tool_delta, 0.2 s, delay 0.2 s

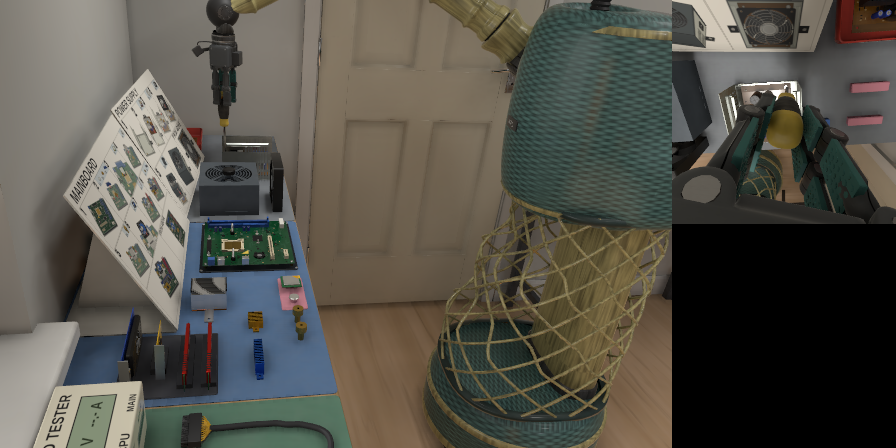R -286 428 1594, 1 100 0, 18 0 98, 28. Base. Camera 638, 3 45 89, 100 -7 0

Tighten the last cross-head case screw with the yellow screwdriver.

R496504499500500396473 B500500500
